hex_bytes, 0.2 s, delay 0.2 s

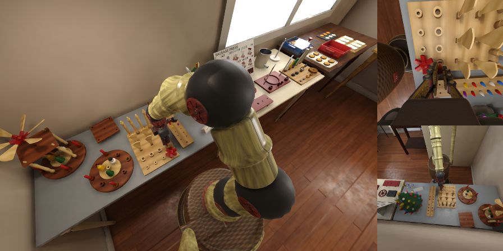R -139 748 377, 1 100 1, -54 0 84, 12. Base. Camera 1590, 0 84 54, 100 0 0

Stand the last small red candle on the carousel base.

98183F719800800800FFF800800800
